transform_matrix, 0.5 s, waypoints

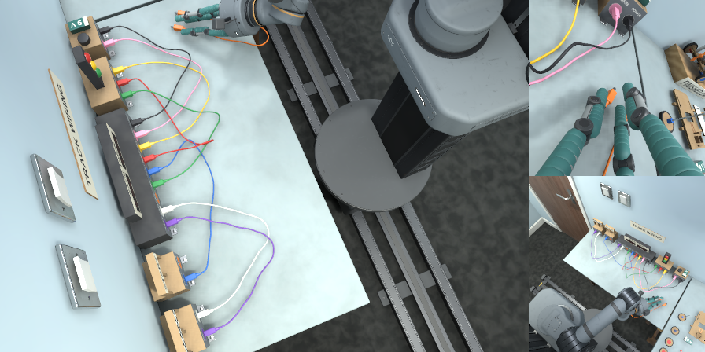R 507 -369 36, 74 -48 -47, 40 -25 89, 26. Base. Camera 575 348 1078, -10 -25 -96, -93 37 0
matrix: 0.538 0.395 0.745 0.507 0.843 -0.246 -0.479 -0.369 -0.006 0.885 -0.465 0.036; gripper: 0.026
base: 0.000 0.000 0.000

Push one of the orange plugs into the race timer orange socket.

matrix: 0.534 0.400 0.745 0.513 0.845 -0.245 -0.474 -0.373 -0.007 0.883 -0.470 0.019; gripper: 0.000
